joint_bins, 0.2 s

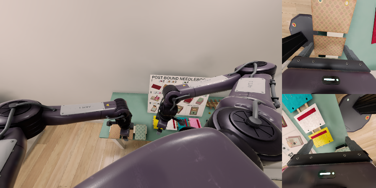R joints 79 77 -110 139 -70 -25 111, 253 -259 883, 0 0 -100, -60 80 0, 110. L joints 83 -1 -116 95 -65 -9 64, 336 -54 832, 0 0 -100, 85 -52 0, 101. Torso joints 780. Base. Head -29 52. Camera 121 -39 1485, 54 -29 -79, -48 -88 0

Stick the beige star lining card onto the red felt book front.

128 128 128 128 128 128 129 255 140 131 133 138 123 137 136 222 128 128 128 128 128 128
